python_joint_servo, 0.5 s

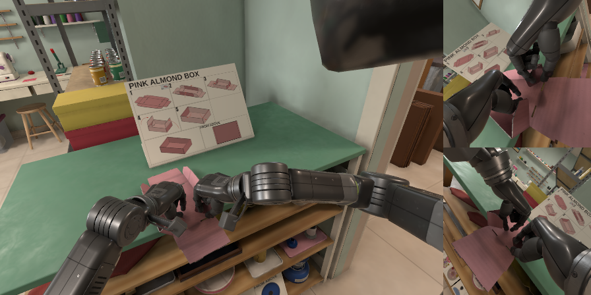R joints 63 34 -58 124 25 -77 51, 510 -45 883, 31 13 -94, 87 36 34, 0, tips 15 35 124, 16 58 126, 6 44 74, -10 40 66, -21 39 60. L joints 60 28 -49 103 52 -57 8, 558 2 868, 23 -26 -94, -61 71 -35, 0, tips 15 -40 123, 16 -58 125, 6 -43 74, -10 -40 66, -21 -39 60. Torso joints 199. Camera 117 113 1319, 74 -42 -52, -53 -85 -7
right.servo_j([1.093, 0.591, -1.018, 2.162, 0.441, -1.350, 0.882])
right.gripper.move(0.000)
right.move_thumb(0.015, 0.035, 0.124)
right.move_index(0.016, 0.058, 0.126)
right.move_middle(0.006, 0.044, 0.074)
right.move_ring(-0.010, 0.040, 0.066)
right.move_little(-0.021, 0.039, 0.060)
left.servo_j([1.048, 0.481, -0.864, 1.798, 0.907, -1.000, 0.136])
left.gripper.move(0.000)
left.move_thumb(0.015, -0.040, 0.123)
left.move_index(0.016, -0.058, 0.125)
left.move_middle(0.006, -0.043, 0.074)
left.move_ring(-0.010, -0.040, 0.066)
left.move_little(-0.021, -0.039, 0.060)
torso.move(0.199)

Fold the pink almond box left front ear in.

right.servo_j([1.109, 0.634, -1.006, 2.064, 0.495, -1.233, 0.823])
right.gripper.move(0.001)
right.move_ring(-0.010, 0.040, 0.067)
left.servo_j([1.039, 0.478, -0.871, 1.789, 0.900, -0.992, 0.131])
left.gripper.move(0.009)
left.move_thumb(0.015, -0.026, 0.126)
